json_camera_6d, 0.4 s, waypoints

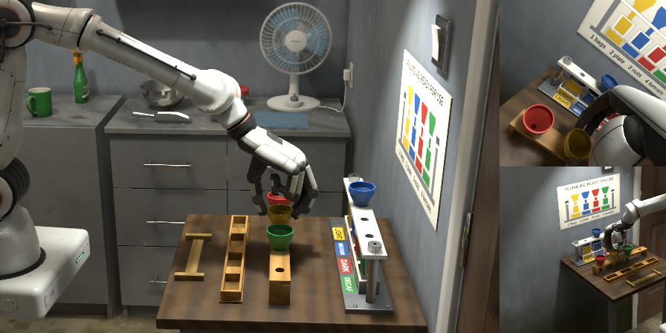R 65 89 1430, 0 94 35, 100 2 -4, 49, tips 21 31 177, 33 101 178, 9 101 178, -14 57 88, -30 56 79. Base. Camera 694, 1 -94 -35
{"arm": {"position": [0.065, 0.089, 1.430], "rotation": [0.041, -0.351, 0.935, 0.999, 0.018, -0.038], "gripper": 0.049, "thumb": [0.021, 0.031, 0.177], "index": [0.033, 0.101, 0.178], "middle": [0.009, 0.101, 0.178], "ring": [-0.014, 0.057, 0.088], "little": [-0.030, 0.056, 0.079]}, "base": [0.000, 0.000, 0.000]}

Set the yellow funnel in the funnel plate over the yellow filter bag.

{"arm": {"position": [0.070, 0.025, 1.408], "rotation": [0.041, -0.351, 0.936, 0.999, 0.017, -0.037], "gripper": 0.035, "thumb": [0.021, 0.037, 0.176], "index": [0.033, 0.099, 0.177], "middle": [0.009, 0.098, 0.177], "ring": [-0.015, 0.059, 0.083], "little": [-0.030, 0.058, 0.075]}, "base": [0.000, 0.000, 0.000]}
